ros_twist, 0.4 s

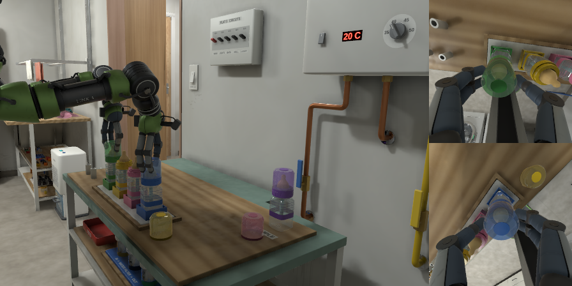R 400 -202 170, -1 1 -100, -72 -69 0, 47, tips 0 -32 145, 12 32 146, -12 32 146. L 397 97 170, -1 1 -100, 3 -100 -1, 47, tips 0 31 145, 12 -33 147, -12 -33 146. Base. Camera 11 -1039 400, 57 80 -18, 81 -58 2

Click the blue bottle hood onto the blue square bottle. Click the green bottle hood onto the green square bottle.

right_twist: {linear: {x: 0.000, y: 0.000, z: -0.001}, angular: {x: 0.00, y: 0.00, z: 0.00}}
right_gripper: {position: 0.053}
right_thumb: {thumb_x: 0.000, thumb_y: -0.037, thumb_z: 0.006}
right_index: {index_x: 0.000, index_y: 0.035, index_z: 0.005}
right_middle: {middle_x: 0.000, middle_y: 0.035, middle_z: 0.005}
left_twist: {linear: {x: 0.000, y: 0.000, z: -0.002}, angular: {x: 0.00, y: 0.00, z: 0.00}}
left_gripper: {position: 0.052}
left_thumb: {thumb_x: 0.000, thumb_y: 0.037, thumb_z: 0.006}
left_index: {index_x: 0.000, index_y: -0.037, index_z: 0.005}
left_middle: {middle_x: 0.000, middle_y: -0.034, middle_z: 0.005}
cmd_vel: {linear: {x: 0.000, y: 0.000}, angular: {z: 0.000}}
